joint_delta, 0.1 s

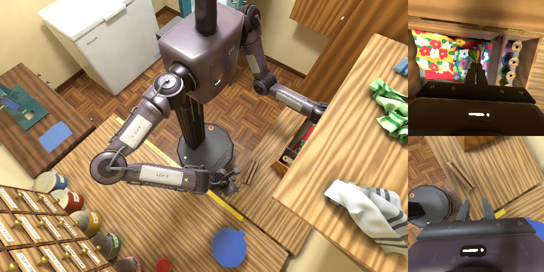R joints 88 86 -119 122 -30 -4 48, 418 -257 981, 37 41 -83, 89 -42 18, 29. L joints 33 -4 -7 71 -4 -88 13, 660 137 988, 28 -4 -96, 1 -100 4, 3. Torso joints 861. Base. Camera 432 -456 1879, -29 30 -91, 78 63 -4

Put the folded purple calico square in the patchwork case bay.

R500500500499500500500500 L494501522494492512488497 B500500500
